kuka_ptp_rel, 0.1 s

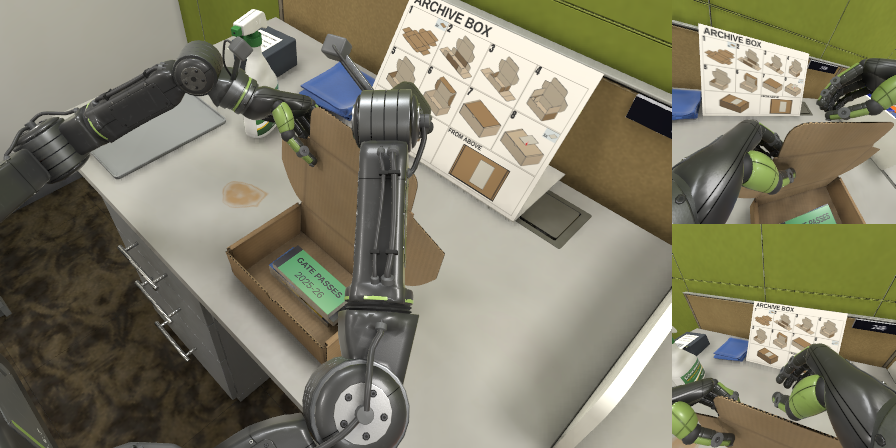R joints 96 16 -62 60 72 -66 54, 670 -1 278, 8 57 -82, 100 -1 9, 12, tips 15 33 124, 21 60 125, 4 61 125, -12 61 122, -28 63 109. L joints 77 33 -51 81 81 -63 61, 618 69 203, -7 -78 -62, -99 -1 12, 11, tips 15 -34 125, 21 -59 126, 4 -62 125, -12 -59 122, -27 -63 109. Torso joints 231. Base. Camera 199 -419 781, 45 47 -76, 73 -68 1

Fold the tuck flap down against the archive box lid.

R: PTP_REL {A1 0.07, A2 0.90, A3 0.12, A4 2.61, A5 -0.32, A6 -0.92, A7 1.79}
R: GRIP(12.1)
L: GRIP(2.1)
L: SET_thumb({thumb_x 0.0, thumb_y -1.9, thumb_z 0.0})
L: SET_index({index_x 0.0, index_y 2.1, index_z 0.0})
L: SET_middle({middle_x 0.0, middle_y 1.6, middle_z 0.0})
L: SET_ring({ring_x 0.0, ring_y 2.0, ring_z 0.0})
L: SET_little({little_x 0.0, little_y 2.0, little_z 0.0})
